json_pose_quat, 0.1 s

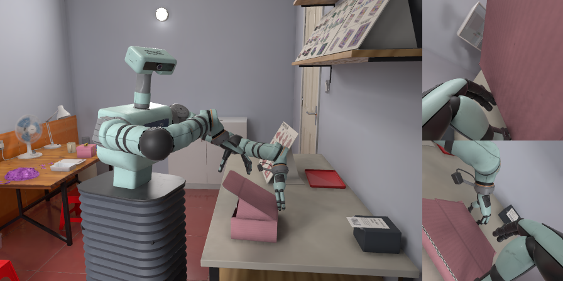R 462 -47 226, -3 -6 -100, 93 37 -5, 81, tips 13 -11 103, 18 89 104, 4 89 105. L 606 67 74, 11 4 -99, -27 96 1, 40, tips 13 -13 105, 17 -66 105, 3 -65 105. Base. Camera 847 -1133 573, -39 90 -20, 92 40 -2
{"right": {"position": [0.462, -0.047, 0.226], "rotation": [0.002, 0.559, 0.828, -0.033], "gripper": 0.081, "thumb": [0.013, -0.011, 0.103], "index": [0.018, 0.089, 0.104], "middle": [0.004, 0.089, 0.105]}, "left": {"position": [0.606, 0.067, 0.074], "rotation": [0.059, -0.134, 0.989, 0.011], "gripper": 0.040, "thumb": [0.013, -0.013, 0.105], "index": [0.017, -0.066, 0.105], "middle": [0.003, -0.065, 0.105]}, "base": [0.000, 0.000, 0.000]}

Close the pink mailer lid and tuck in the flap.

{"right": {"position": [0.448, -0.008, 0.214], "rotation": [-0.020, 0.613, 0.789, -0.032], "gripper": 0.080, "index": [0.018, 0.090, 0.105], "middle": [0.003, 0.089, 0.105]}, "left": {"position": [0.606, 0.066, 0.074], "rotation": [0.059, -0.137, 0.989, 0.011]}, "base": [0.000, 0.000, 0.001]}
